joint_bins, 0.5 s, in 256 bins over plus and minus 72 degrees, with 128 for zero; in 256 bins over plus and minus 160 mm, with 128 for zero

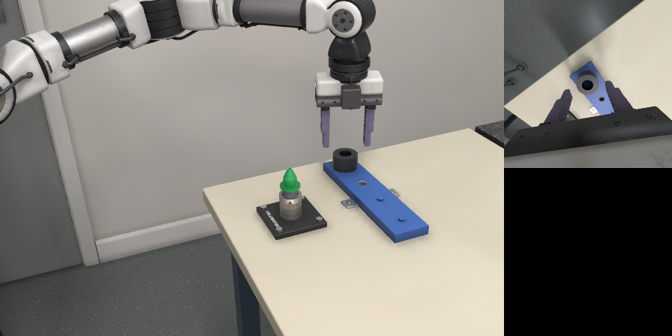R joints -18 100 92 74 80 91 62, 820 -203 74, 0 0 -100, 89 -46 0, 63. Torso joints 546. Base. Camera 282 -966 541, 36 79 -49, 90 -44 -5

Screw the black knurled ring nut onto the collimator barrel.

128 123 132 129 131 123 127 141 128 128 128 128
